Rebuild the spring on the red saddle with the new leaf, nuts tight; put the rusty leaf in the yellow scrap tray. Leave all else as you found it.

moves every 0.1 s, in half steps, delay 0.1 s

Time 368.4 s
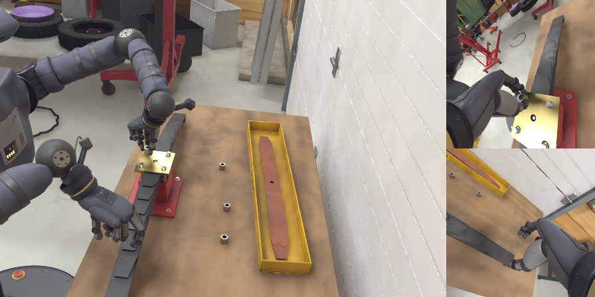C532 R458671425500600500599500490061t515509625i524585626m506585626r490540566l478539560e379647372 L459684534499600499561499421015t516468625i524439625m505437626r490457556l478458551e440621581

L500498500502436499500t499506500i500494500m500494500r500501502l500501501
L501500502500412500500i499495500r500502504l501502503e497506524
L501500502500394500500m501498500r500503505l501502505
L499500503500384500500t500501500i500499500r500501506e483502556
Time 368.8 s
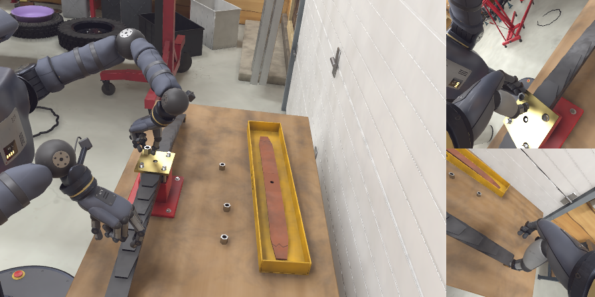C532 R458671425500600500599500490061t515509625i524585626m506585626r490540566l478539560e379647372 L459684534501600499595499469027t515474625i523432625m505432626r490459560l479460554e439622586

L499500503500382500500
L499498503500382500500r500500504l500500502e469524590
L499498503500382500500r500500502
L499500503500382500500r500500502l500500502
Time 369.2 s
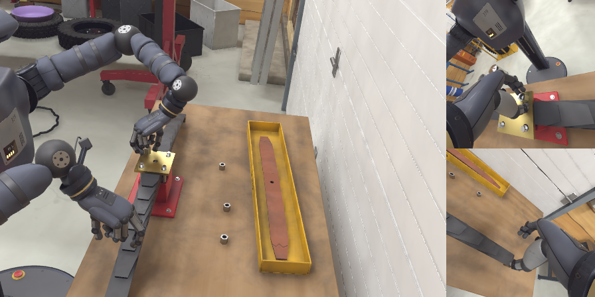C532 R458671425500600500599500490061t515509625i524585626m506585626r490540566l478539560e379647372 L459684534500600501579499562027t515474625i524432625m506433626r490460565l478461557e433625603

L498500501499382498500e438512594
L496500502499382498500l500500502
L496498502499386498500
L497498499499396498500
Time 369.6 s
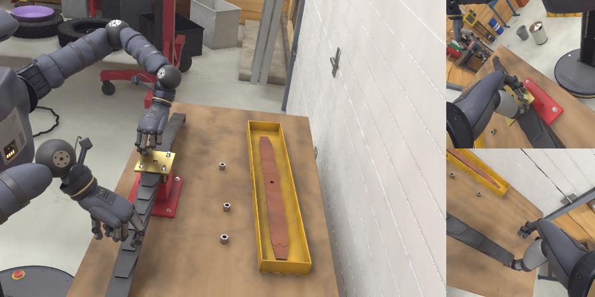C532 R458671425500600500600500490061t515509625i524585626m506585626r490540566l478539560e379647372 L459684535500600501516499599027t515474625i524432625m506433626r490459566l478461559e419626620

L499498498499406498500l501500500e446460527
L499500498499416498500
L497500499499426498500e464436491
L497498499498432501500
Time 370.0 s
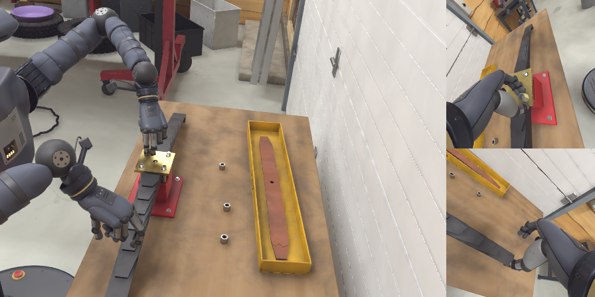C532 R458671425500600500599500490061t515509625i524585626m506585626r490540566l478539560e379647372 L459684535501600501455499589026t515474625i524432625m506433626r490459566l479461559e410616623

L497498499498434501500e480442474
L499500498500434500500e496470479
L499500498500432500500e513498487
L502500499500430500500e529514487
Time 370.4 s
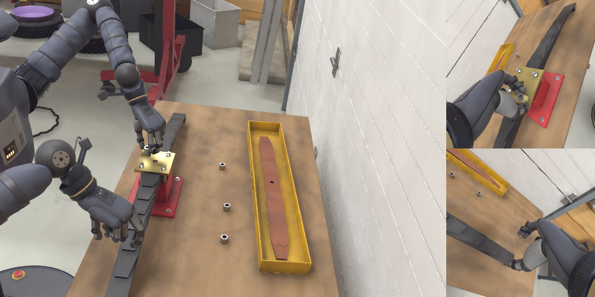C532 R458671425500600500599500490061t515509625i524585626m506585626r490540566l478539560e379647372 L458684534500600501419499558026t515474625i524432625m506433626r490459566l479461559e409609619

L503500501500424500500e546522479
L502500499500406500500e560512454
L501500497500390500500
L500500496500382500500
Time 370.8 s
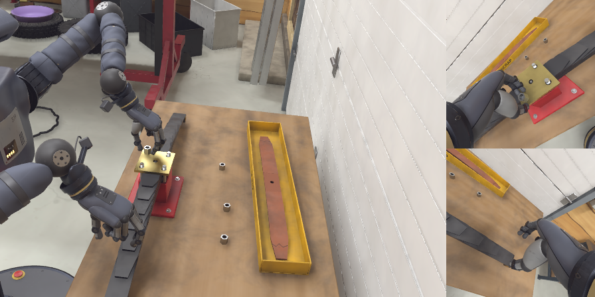C532 R458671425500600500599500490061t515509625i524585626m506585626r490540566l478539560e379647372 L458684535499600500400499496026t515474625i524432625m506433626r490459566l479461559e419610609

L501498497500380500500e547456380
L500500500501380502500
L500502500501380502500e532478394
L500502500501382502500e523484403
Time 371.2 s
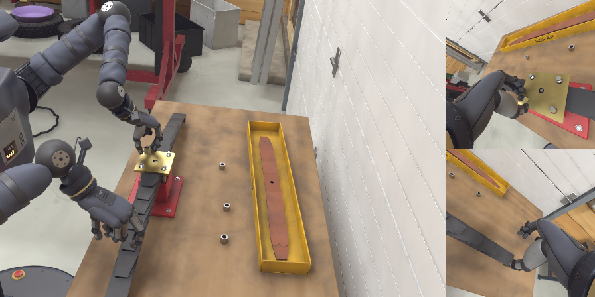C532 R458671425500600500599500490061t515509625i524585626m506585626r490540566l478539560e379647372 L459684534500600499448499415026t515474625i524432625m506433626r490459566l479461559e428603586

L500500500501386502500
L499500498500398500500
L500500500500410500500e513508464
L501500502501420502500e486474446
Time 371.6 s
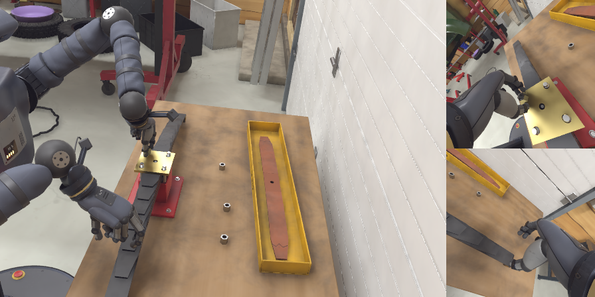C532 R458671425500600500599500490061t515509625i524585626m506585626r490540566l478539560e379647372 L459684534500600500510500401026t515474625i524432625m506433626r490459566l479461559e432604574

L501500502501434502500e465448426
L501498497499452498500e464452433
L499496498499476498500
hold
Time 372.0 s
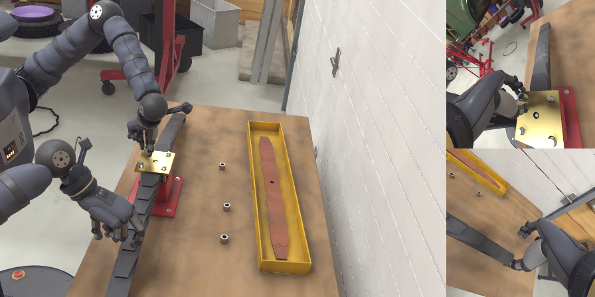C532 R458671425500600500599500490061t515509625i524585626m506585626r490540566l478539560e379647372 L459683534500600500545500411026t515474625i524432625m506433626r490459566l479461559e426596562

hold
hold
hold
hold
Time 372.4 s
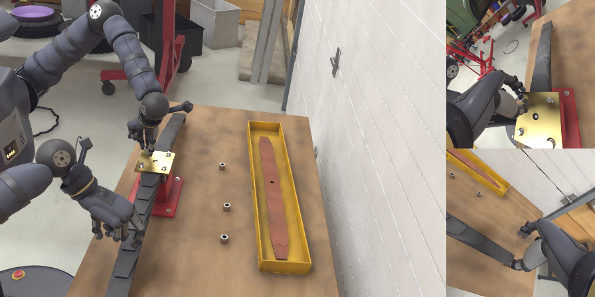C532 R458671425500600500599500490061t515509625i524585626m506585626r490540566l478539560e379647372 L459684534500600500545500411026t515474625i524432625m506433626r490459566l479461559e426596562

L499500498
hold
hold
hold
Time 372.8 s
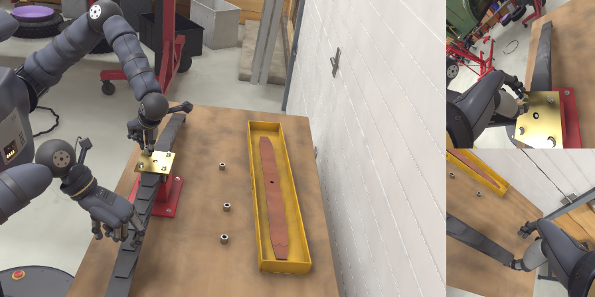C532 R458671425500600500599500490061t515509625i524585626m506585626r490540566l478539560e379647372 L459684534500600500545500410026t515474625i524432625m506433626r490459566l479461559e426596562

L500500500500504500500t500496500i500504500m500504500
L500500500500510500500t500494500i500505500m500506500
L498500501500512500500i500505500m500506500e504506512
L498500501500512500500t500495500i500505500m500506500
L500500500500512500500t500495500i500501500m500506499e508508516
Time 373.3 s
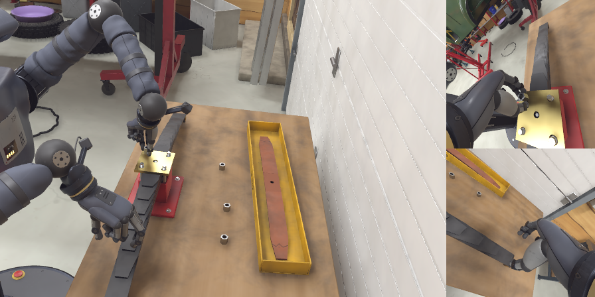C532 R458671425500600500599500490061t515509625i524585626m506585626r490540566l478539560e379647372 L458684534500600500537500407016t515469625i524438626m506439626r490459566l479461559e427596564

L500500500500514500500t500496498i499502499m500503498e509510518
L500500500500522500500t501488496i499506498m500506497r500500498l500500498e508510521
L500500500500538500500t501486495i499508497m500507496r500500497
L500500500500568500500i499507498l501500497e503508537
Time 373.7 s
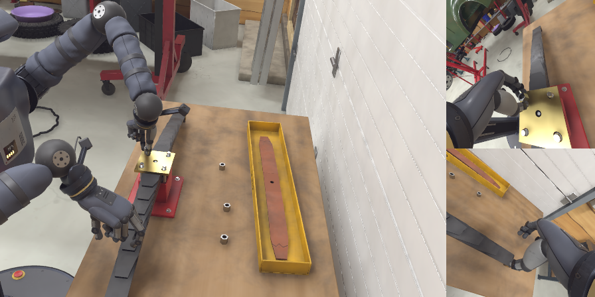C532 R458671425500600500600500490061t515509625i524585626m506585626r490540566l478539560e379647372 L458684534499600500520500402013t515467624i524438625m506440625r490459564l479461558e428598568

L500500500500596500500i499507498r500500497
L503500501499608498500t501486495i498509497m499507497r500500497l501499498
L502498499499612498500t502484495i498510497m499508497l500500498
L502498499500612500500t503482494i498510497r500500497l500500498e474496578
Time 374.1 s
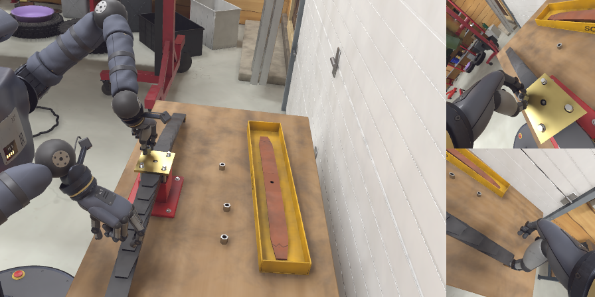C532 R458670425500600500600500490061t515509625i524585626m506585626r490540566l478539560e379647372 L458684534500600500458500409011t514466624i524438625m506441625r490460561l479460555e425598580

L502500499500612500500l500500498
L502500499500612500500i499511496m500508496r500499497l500499498e467518604
L501500497498612501500l500499498
L501500497498612501500e468570628
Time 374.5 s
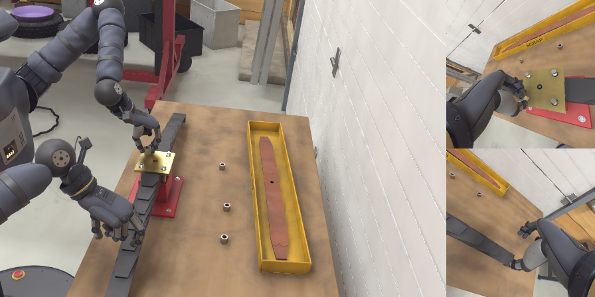C532 R458670425500600500600500490061t515509625i524585626m506585626r490540566l478539560e379647372 L458684535499600501402499479011t514466624i524439625m506441625r490459558l479460552e419602601

L501500497498610501500i498510497r499499498l500499499
L500500496497600499500
L500498496497590499500
L500498496500584500500
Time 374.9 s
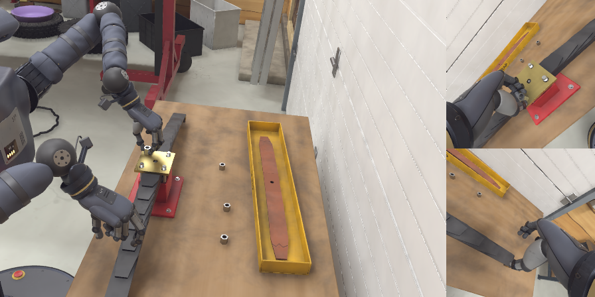C532 R458670426500600500600500490061t515509625i524585626m506585626r490540566l478539560e379647372 L458684535500600501410499544011t514466624i524439625m506441625r490458556l478459551e412616621

L500500496500580500500e492552533
L498500496498578501500e506568526
L498500496498578501500e520580517
L498500496499584503500e531580504
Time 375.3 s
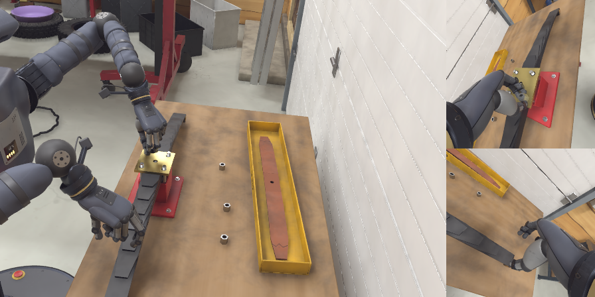C532 R458670425500600500599500490061t515509625i524585626m506585626r490540566l478539560e379647372 L459684535501600501449499586011t514466624i524439625m506442625r490458556l478459551e413630627

L498500496499590503500
L498500496499598503500
L496500497501606502500t503481493m500506497r500499499l500500499
L496500497501612502500
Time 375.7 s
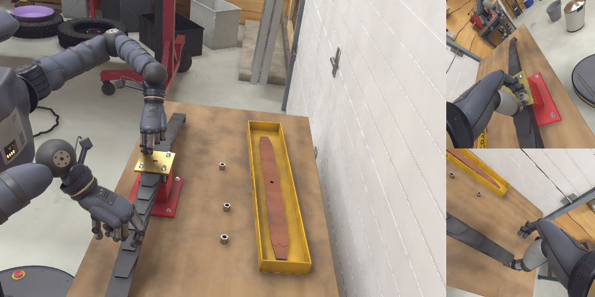C532 R458671425500600500599500490061t515509625i524585626m506585626r490540566l478539560e379647372 L459684535501600501514499599011t515466624i524439625m506442625r490458556l478459551e423639621

L496500497501614502500
L496500497501614502500e562504419
L497500499501614502500
L497500499501612502500e549496415
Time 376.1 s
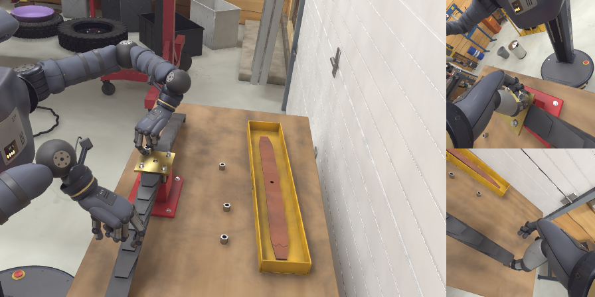C532 R458671425500600500599500490061t515509625i524585626m506585626r490540566l478539560e379647372 L459684534501600500582499557011t515466624i524439625m506442625r490457555l478459551e436641605

L497500499502612499500e539482418
L497500499502614499500e526450419
L497500499502614499500e511422425
L498500501502612499500i498511496m500506498e499412431
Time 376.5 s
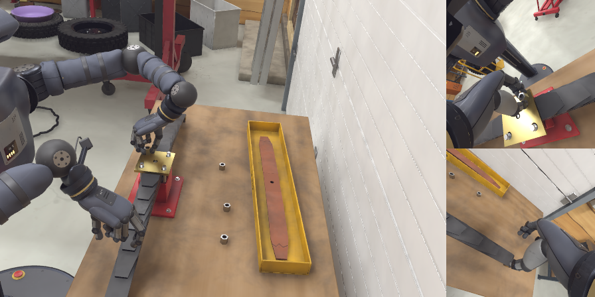C532 R458671425500600500599500490061t515509625i524585626m506585626r490540566l478539560e379647372 L459684534500600498598499478011t516466624i524439625m506442624r490457555l478459550e441632589

L498498501502608499500e491418442
L500498500502590499500t501484495m500504499e491446460
L501500502502568499500t500488496i498509497m500503499
L501500502500538500500t501486495i498510496m500504498
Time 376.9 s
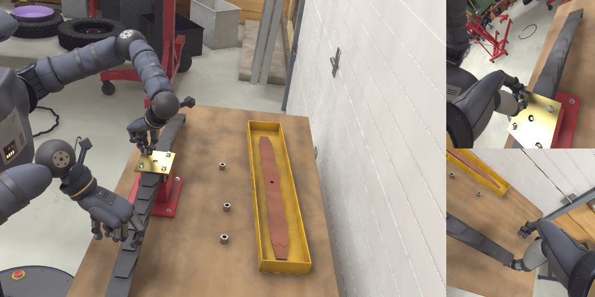C532 R458671425500600500600500490061t515509625i524585626m506585626r490540566l478539560e379647372 L458684534500600499560499420011t516466624i524438625m506441625r490457555l478459550e440621581

Lt501487496i498509497
Lt501488496
Lt501486495i498510497
Lt501488496i498508497
L503498501500496500500t500495499i499503499m500502499
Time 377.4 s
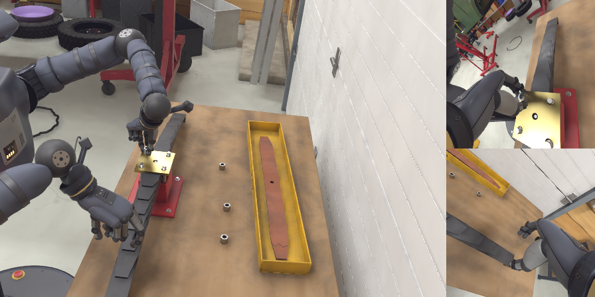C532 R458671425500600500599500490061t515509625i524585626m506585626r490540566l478539560e379647372 L458684534500600499551499414011t515466624i524438625m506441625r490457555l478459550e440621581

L503498501500490500500t500501500i500499500m500499500
L502500499500482500500t500502500i500498500m500498500e499496498
L502500499500474500500t501503500i500497500m500497500
L500500500500460500500t501504500i500496500m500496500
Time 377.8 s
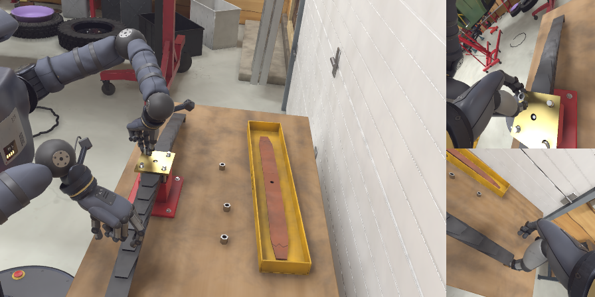C532 R458670425500600500600500490061t515509625i524585626m506585626r490540566l478539560e379647372 L459684534500600499561499421017t515469624i524436625m506438625r490457555l478459550e440621580

L501500502500440500500t500505500i500495500m500494500r500501502l500501501e499506512
L501500502500418500500i500498500r500502506l501502505
L501500502500400500500r500501505l501501504e492506538
L499500503500390500500r500501507l501501506
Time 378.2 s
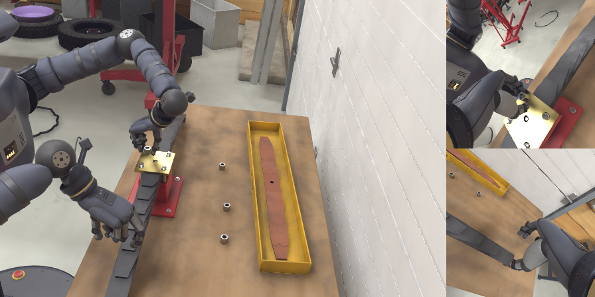C532 R458671425500600500599500490061t515509625i524585626m506585626r490540566l478539560e379647372 L459684534500600500594499466026t515473624i524432625m506432625r490459560l478460554e439622585

L499500503500388500500e476502568
L499500503498388501500r500501504l500501504e471518584
L498500501498388501500r500500502l500500502e464532597
L498500501500388500500
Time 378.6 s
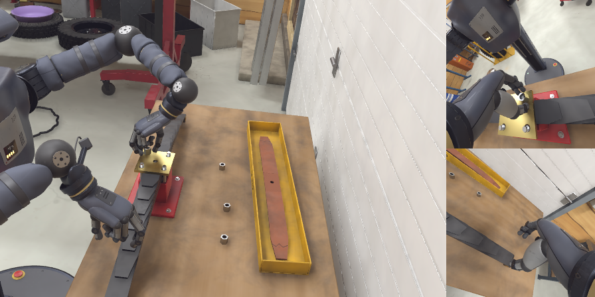C532 R458671425500600500599500490061t515509625i524585626m506585626r490540566l478539560e379647372 L459684534500600500589500546026t515473624i524432625m506432625r490460565l478461559e434626601

L499500503500388500500
L498498501499388498500
L496498500499390498500
L497498499499408498500
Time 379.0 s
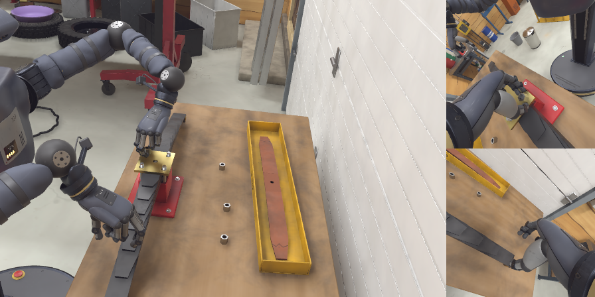C532 R458671425500600500599500490061t515509625i524585626m506585626r490540566l478539560e379647372 L459684534500600501527499596026t515473624i524432625m506432625r490460566l478461559e421626618

L497498499497434499500
L499500498497464499500
L500500500500486500500
hold
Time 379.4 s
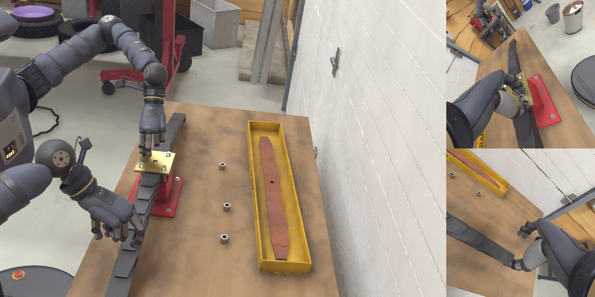C532 R458671425500600500599500490061t515509625i524585626m506585626r490540566l478539560e379647372 L459684534500600500495500600026t515473624i524432625m506432625r490460566l478461559e416625623

hold
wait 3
L501502502
hold
hold
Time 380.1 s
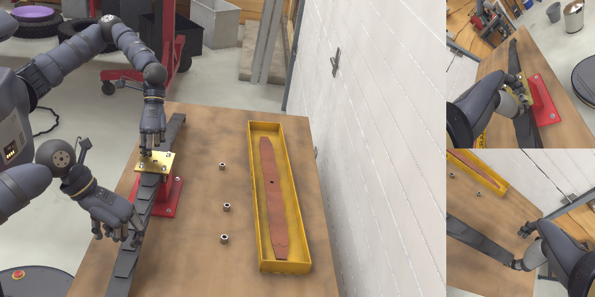C532 R458671425500600500599500490061t515509625i524585626m506585626r490540566l478539560e379647372 L459684534500600500496500600026t515473624i524432625m506432625r490460566l478461559e416625623

hold
Lt500496500i500505500m500505500
hold
Li500505500m500506500
Lt500497500i500505500m500506500
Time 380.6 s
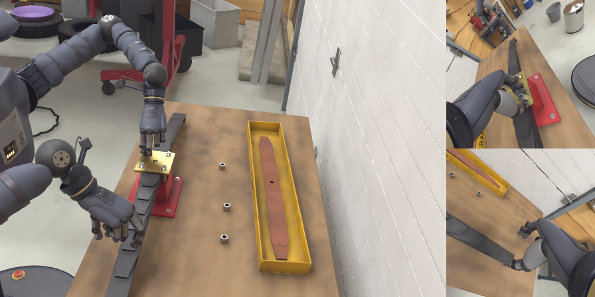C532 R458671425500600500599500490061t515509625i524585626m506585626r490540566l478539560e379647372 L459684534500600500496500600018t515470624i524437625m506437626r490460566l478461559e416625623

Lt500497500i500505500m500506500
Lt500499500i500501499m500501499
Lt500492497i499504498m500505497r500500499
Lt502481494i498509497m499510495r500500497l501500497
Lt503473489i498513495m499514493
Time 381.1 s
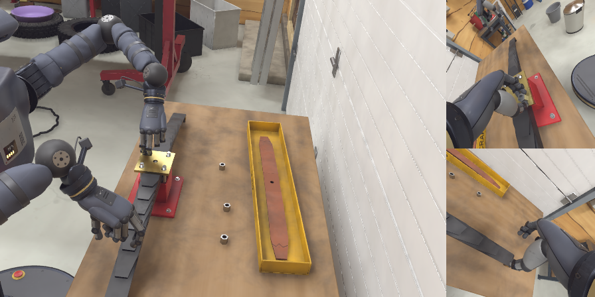C532 R458671425500600500599500490061t515509625i524585626m506585626r490540566l478539560e379647372 L459684534500600500496500600013t515468624i524440625m506440625r490460565l478461559e416625623

Lr500500497
L500498500500506500500i498513496m500514494r500500497l501499498
L500498500500516500500i497512496l501499498
L500498500500530500500t502475490m499515493r500500497l500499498
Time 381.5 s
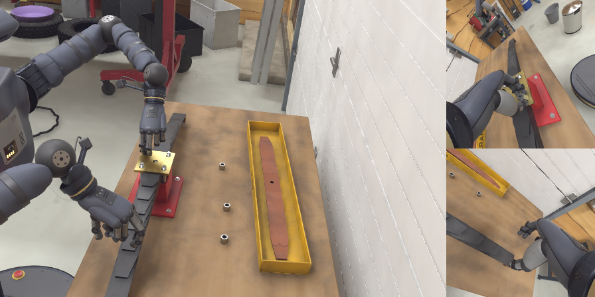C532 R458671425500600500599500490061t515509625i524585626m506585626r490540566l478539560e379647372 L459684534500600500501500600011t516467624i525442625m507440625r490460561l479460555e417625622

L500500500500546500500l500500498
L502500499500556500500t500481493i498509497m499511495r500499497l500500498e535510471
L502500499500560500500l500499498
L502500499500562500500t500479492i498510496m500512495r500499498l500499498
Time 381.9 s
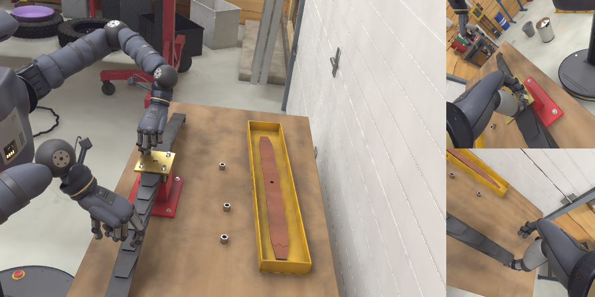C532 R458670425500600500599500490061t515509625i524585626m506585626r490540566l478539560e379647372 L459684534500600500543500590011t517467624i524441625m506441625r490459558l478459552e423628617

L502500499500562500500t500476491i498512496m500513494r500499498e537506459
L502500499502562499500t500475489i498512495m499514493l500499499
L502500499502560499500r500499499
L502500499500560500500t500475490r499498499e531502455
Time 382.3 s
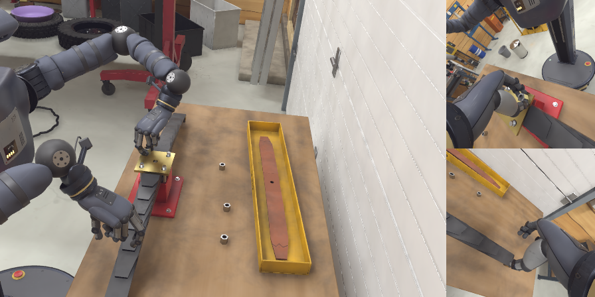C532 R458671425500600500599500490061t515509625i524585626m506585626r490540566l478539560e379647372 L459684534500600500574500567010t517467624i524442625m505441625r490458556l478458551e431630609

L502498499500562500500
L502498499502562499500
L501498497502560499500e525496452
L501498497502560499500
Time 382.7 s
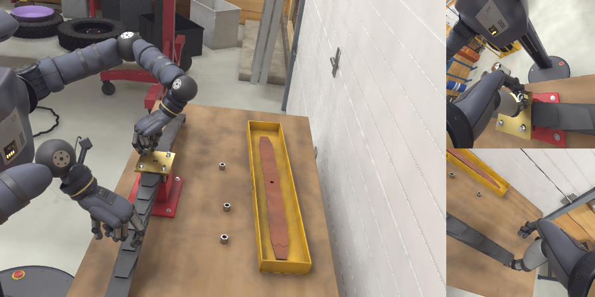C532 R458671425500600500599500490061t515509625i524585626m506585626r490540566l478539560e379647372 L459684534500600499596500528010t517466624i525442625m505441625r490457556l478458551e437630599

L501498497500562500500t498476490
L501498497500562500500e517498458
L501498497501562497500
L501498497501554497500
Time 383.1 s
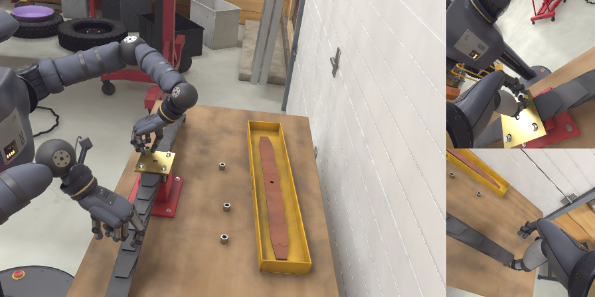C532 R458671425500600500599500490061t515509625i524585626m506585626r490540566l478539560e379647372 L459684534500600499599500483010t517466623i525442625m505441625r490457556l478458551e440630591

L501498497502542499500e505490475
L501498497502526499500
L499498498501512497500e498486492
hold
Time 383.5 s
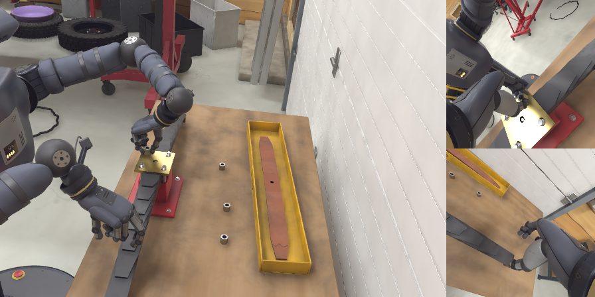C532 R458671425500600500599500490061t515509625i524585626m506585626r490540566l478539560e379647372 L459684534500600499593500463010t517466624i525442625m505441625r490457556l478458551e441629587

hold
Lt497480493i497510497m500511495
Lt499492498i499504499m500504498
Lt500501500i500499500m500499500
Lt500502500i501498500m500498500
Lt500503500i500497500m500497500
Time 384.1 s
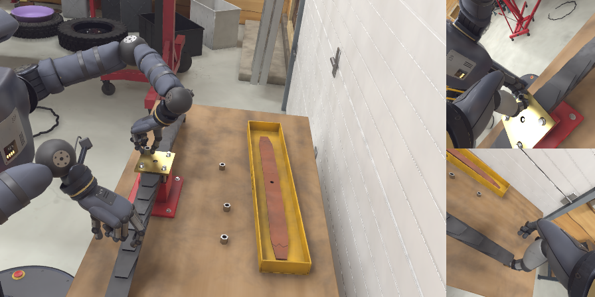C532 R458671425500600500599500490061t515509625i524585626m506585626r490540566l478539560e379647372 L459684534500600499593500463014t518468624i525439625m504439626r490457556l478458551e441628587

Lt500504500i500497500m500496500
L500500500500500500500t499508500i500491500m501491500r500501502l500500502
Lt498507500i499492500m501493500r500502506l501502505
Lt498501500i499497500m501498500r500502504l501503505
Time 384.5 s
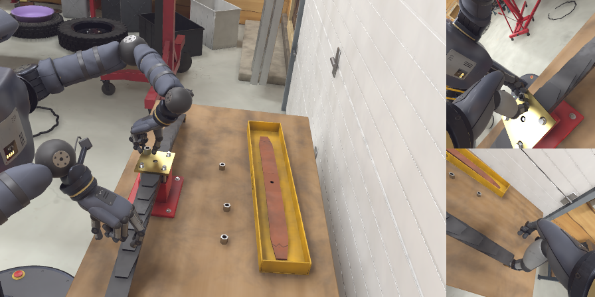C532 R458671425500600500599500490061t515509625i524585626m506585626r490540566l478539560e379647372 L459684534500600499593500462029t517475624i525431625m505431626r490458558l478459553e441628587

L500500500500498500500t499499500r500502506l501502505
L500500500500492500500m501502500r500501505l500500503
L501500502500484500500l500500502
L501500502500478500500l500500502
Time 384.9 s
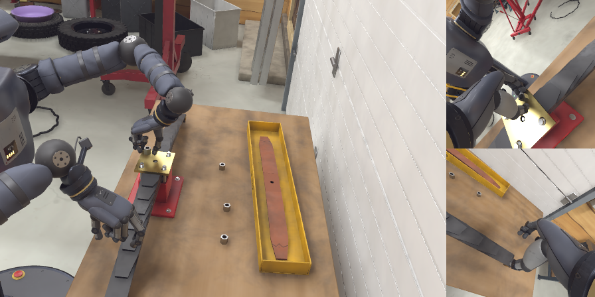C532 R458671425500600500599500490061t515509625i524585626m506585626r490540566l478539560e379647372 L459684534500600499595500468027t516474624i524432625m506432626r490460565l478460558e441628588

L501500502500464500500r500500501
L500500500500446500500e489498528
L498500501500434500500
L499498503500430500500l501500500e481496546
